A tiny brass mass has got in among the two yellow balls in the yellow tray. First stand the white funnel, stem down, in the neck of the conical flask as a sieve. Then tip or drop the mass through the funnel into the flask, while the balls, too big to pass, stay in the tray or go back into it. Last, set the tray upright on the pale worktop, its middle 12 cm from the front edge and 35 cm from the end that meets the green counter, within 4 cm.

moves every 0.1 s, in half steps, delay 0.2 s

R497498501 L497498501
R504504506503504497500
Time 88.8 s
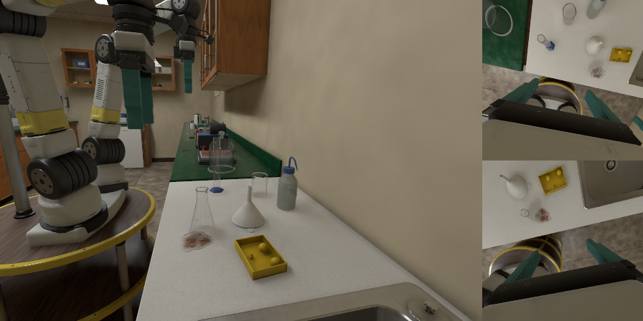C515 R453513360500600500523500403110e369455388 L454492455500600500523500403110e376455482

R514512514507512494500 L497500501
R523522523515522491500
R533532529521532487500
R542540535527538487500
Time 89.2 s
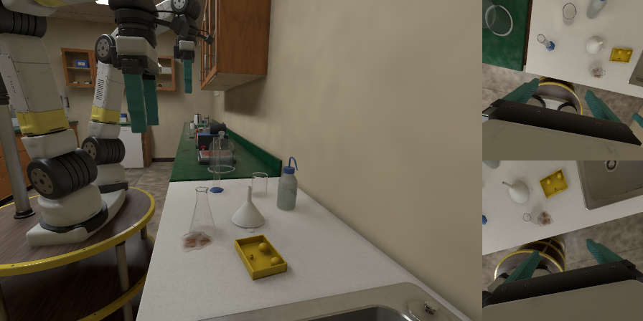C515 R455515362503600504516503401110e370455388 L454492455500600500523500403110e377455482

R547544539532540490496
R548546540535542493500
R548546540536542496489
R548546540539540499500
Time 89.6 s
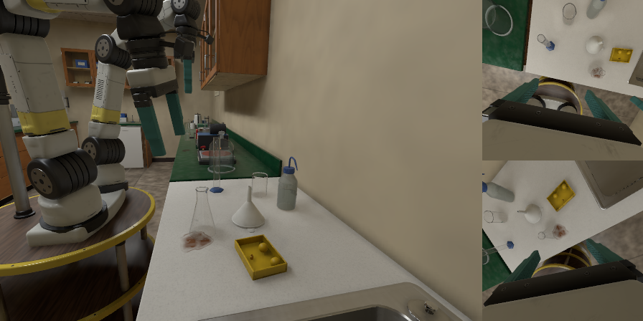C515 R465525370514596523488525404109e372455387 L454492455500600500523500403110e377455482

R547546539540538502494
R546544536543536505500
R546544536544534510494
R546546536544532514500
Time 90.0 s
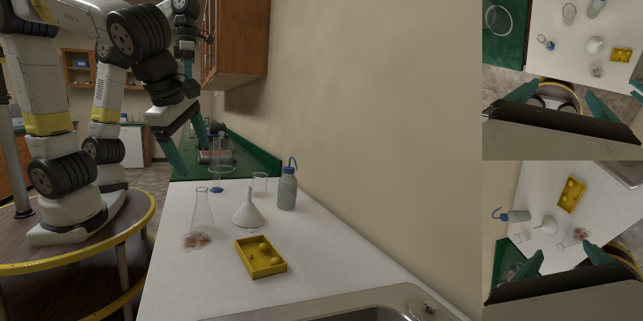C515 R476536379523586545461551423093e381455384 L454492455500600500523500403110e377455482

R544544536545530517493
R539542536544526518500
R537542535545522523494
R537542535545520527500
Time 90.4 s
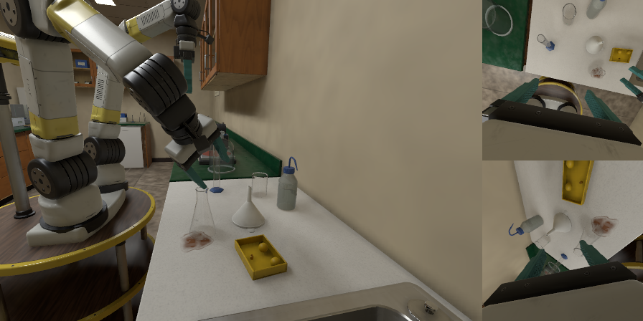C515 R487546387527570566438565456080e395458378 L454492455500600500523500403110e376455482

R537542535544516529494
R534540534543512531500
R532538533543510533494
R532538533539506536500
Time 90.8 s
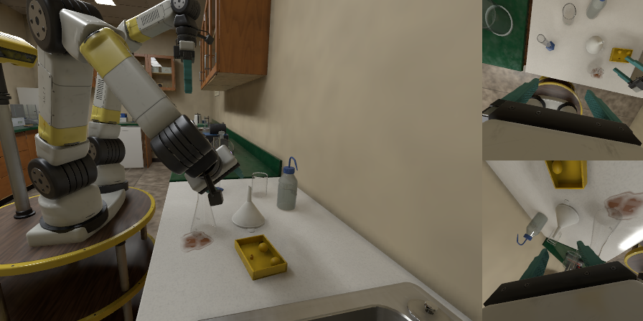C515 R496556394524550583420559487068e414467371 L454492455500600500523500403110e376455482

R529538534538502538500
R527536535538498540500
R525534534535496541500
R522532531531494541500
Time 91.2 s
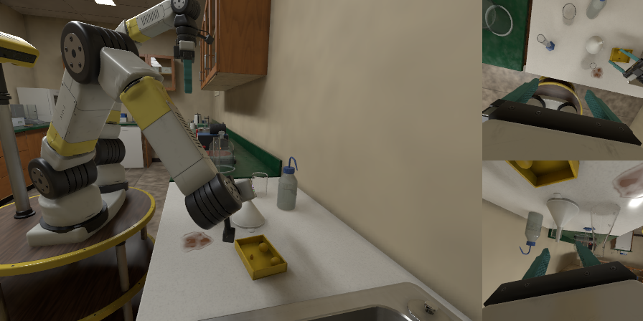C515 R503565402515528595406534505062e433481364 L454492455500600500523500403110e376455482

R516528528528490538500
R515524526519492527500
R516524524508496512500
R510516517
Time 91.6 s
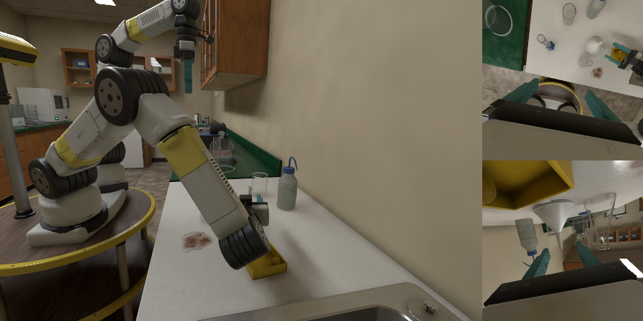C515 R508572408503509600400503502062e448499361 L454492455500600500523500403110e376455483

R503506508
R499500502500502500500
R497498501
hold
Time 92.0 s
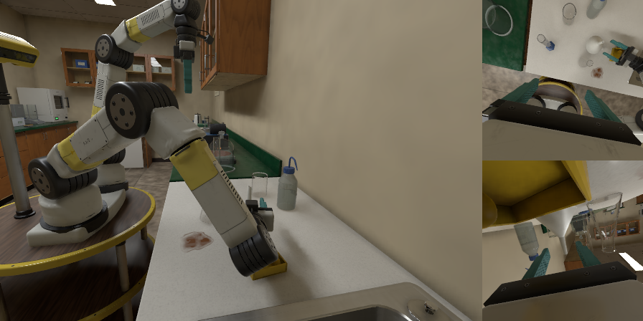C515 R510575411501507600400500501062e452505361 L454492455500600500523500403110e376455483

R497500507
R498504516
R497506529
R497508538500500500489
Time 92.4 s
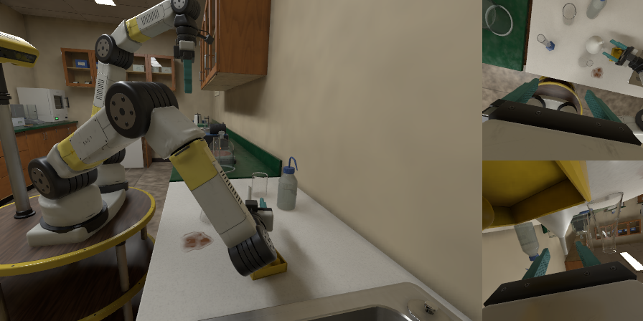C515 R510575412502507600400500502062e452505361 L454492455500600500523500403110e376455482

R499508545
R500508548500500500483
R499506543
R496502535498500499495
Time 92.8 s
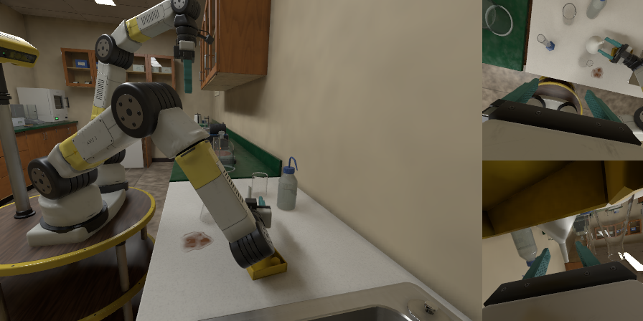C515 R510577420502507600400500502050e454505364 L454492455500600500523500403110e376455482

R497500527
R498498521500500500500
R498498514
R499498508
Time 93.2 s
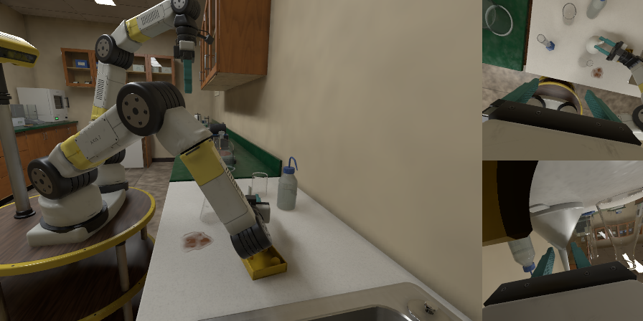C515 R510578427502507600400500502040e455504367 L454492455500600500523500403110e376455482

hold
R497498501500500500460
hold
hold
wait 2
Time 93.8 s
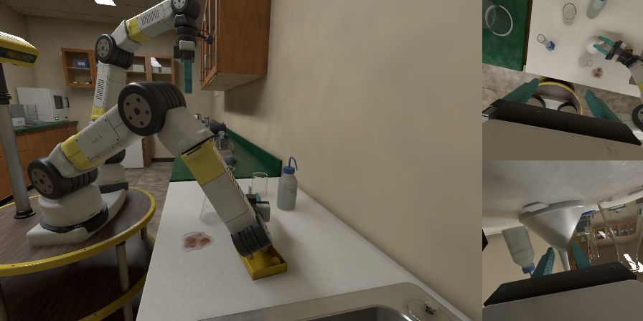C515 R511578428502507600400499502040e455504368 L454492455500600500523500403110e376455482

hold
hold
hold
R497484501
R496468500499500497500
